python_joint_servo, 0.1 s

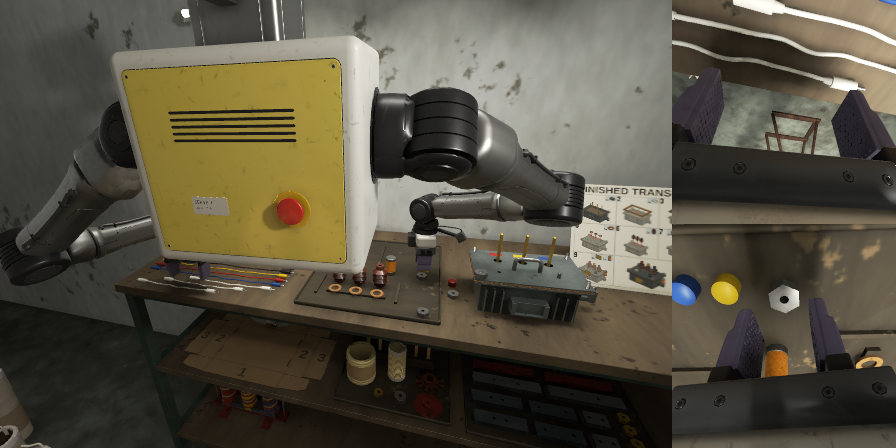R joints 55 46 -84 98 63 -75 -41, 475 -247 66, 0 0 -100, -99 -10 0, 41. L joints -18 54 -2 115 49 -86 21, 311 440 61, 0 0 -100, 0 -100 0, 94. Torso joints 462. Base. Camera -451 -207 573, 90 22 -38, 22 -97 -4
right.servo_j([0.954, 0.804, -1.463, 1.712, 1.093, -1.302, -0.722])
right.gripper.move(0.041)
left.servo_j([-0.312, 0.934, -0.043, 2.001, 0.853, -1.498, 0.368])
left.gripper.move(0.094)
torso.move(0.462)
base.move(0.000, 0.000, 0.000)

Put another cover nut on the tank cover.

right.servo_j([0.946, 0.801, -1.461, 1.704, 1.088, -1.296, -0.704])
